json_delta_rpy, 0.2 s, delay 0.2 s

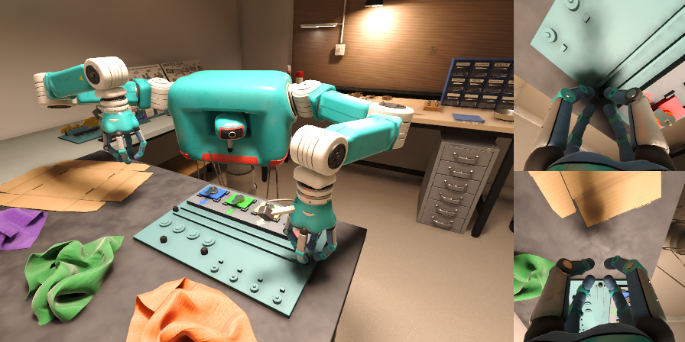R 409 -175 942, 0 -1 -100, -47 88 -1, 23, tips 0 -19 123, 19 0 123, 0 18 123, -19 0 124. L 559 317 845, 1 -1 -100, -29 -96 1, 23, tips 0 18 123, 18 0 123, 0 -18 123, -18 0 123. Base. Camera 954 319 1221, -86 -22 -46, -23 97 -3

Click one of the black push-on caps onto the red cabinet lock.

{"left": {"position": {"x": 0.7, "y": 0.2, "z": -9.0}}}
